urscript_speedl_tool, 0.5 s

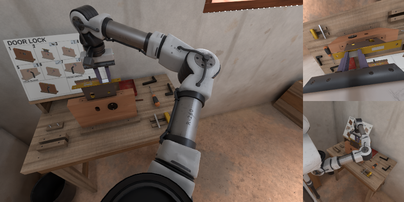R -197 346 453, 0 100 1, -96 0 -27, 26. Base. Camera 639, 0 73 69, 100 0 0

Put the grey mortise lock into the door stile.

speedl(in_tool([0.002, 0.001, 0.095, -0.01, 0.01, 0.00]), a=5)
rq_move(255)
set_base([0.000, 0.000, 0.000])
